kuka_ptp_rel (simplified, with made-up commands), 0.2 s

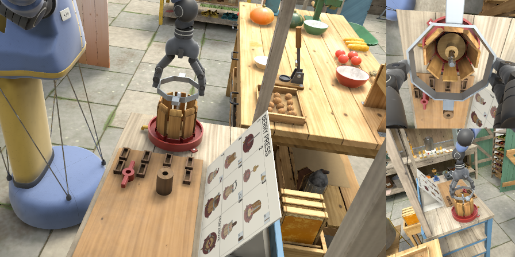R joints -31 135 30 115 -65 29 147, 672 -406 1079, 0 -1 -100, 100 -3 0, 139, tips 0 -81 179, 15 81 180, -15 81 180. Torso joints 625. Base. Camera 730 -1518 1689, 1 82 -58, 99 6 10

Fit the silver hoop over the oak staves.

PTP_REL {A1 -1.33, A2 -0.08, A3 -0.16, A4 0.52, A5 1.09, A6 -1.49, A7 0.80}
GRIP(124.7)
